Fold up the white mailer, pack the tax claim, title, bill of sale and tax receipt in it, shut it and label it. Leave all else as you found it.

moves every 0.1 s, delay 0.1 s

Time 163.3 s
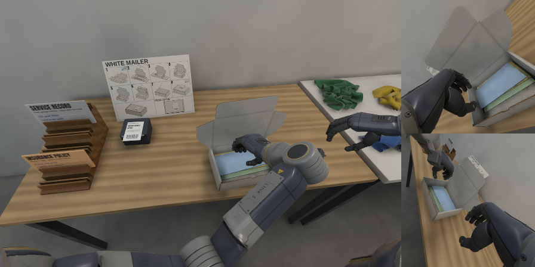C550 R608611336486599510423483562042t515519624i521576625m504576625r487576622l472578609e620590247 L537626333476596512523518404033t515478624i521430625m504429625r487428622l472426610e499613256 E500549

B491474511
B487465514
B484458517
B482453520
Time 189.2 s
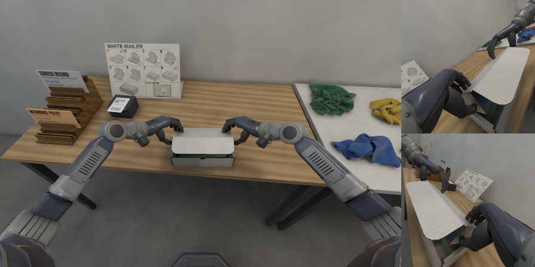C550 R527634362455588512448463577042t515519624i521577626m504576625r488576622l472578610e604608270 L473635362546588511446538425045t513483624i521422626m504424625r488430622l472428610e400615270 E500549

Ri499495499 L497497499
L489489499
L484477498
L488464495m500499500r500494500l500494500e485483505
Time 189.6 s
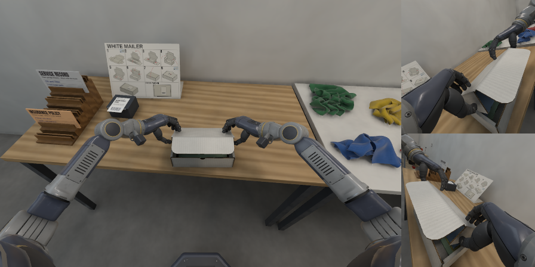C550 R527634362454588512448462576042t515518624i520576625m504576625r488576622l472578610e604608270 L470631362546588511446538425042t515482624i521424625m504425625r488430622l472428610e399614270 E500549

L496457492e484480507
L505459487e489483507
Ri500495500 L518470485500498502500e494487508
Rt501503500 L536486486501492505500
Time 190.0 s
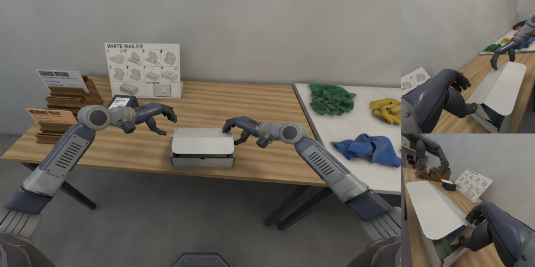C550 R527634362455588512448462576042t515518625i520576625m504576625r488576622l472578610e604608270 L470615358545588512446537425043t515482624i521424625m504424625r488424622l472422610e393607272 E500549

Ri501495500 L550497486503488508500
R500500499t501502499 L555500485504486509500
L555501485503485509500
Ri500495499 L556502485504484509500
